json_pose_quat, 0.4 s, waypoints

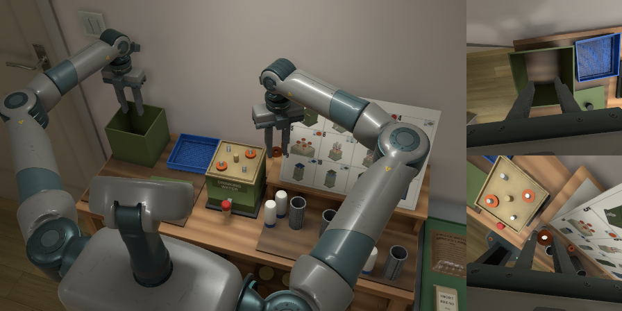R 613 -59 251, -1 -1 -100, 55 -84 0, 32. L 696 468 198, 0 0 -100, 6 -100 0, 46. Base. Camera -257 -295 1175, 64 27 -72, 35 -94 -4
{"right": {"position": [0.613, -0.059, 0.251], "rotation": [0.003, 0.958, 0.287, -0.005], "gripper": 0.032}, "left": {"position": [0.696, 0.468, 0.198], "rotation": [0.002, 1.000, 0.031, 0.001], "gripper": 0.046}, "base": [0.000, 0.000, 0.000]}

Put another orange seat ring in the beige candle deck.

{"right": {"position": [0.644, 0.090, 0.224], "rotation": [0.004, 0.916, 0.401, -0.001], "gripper": 0.028}, "left": {"position": [0.697, 0.468, 0.198]}}
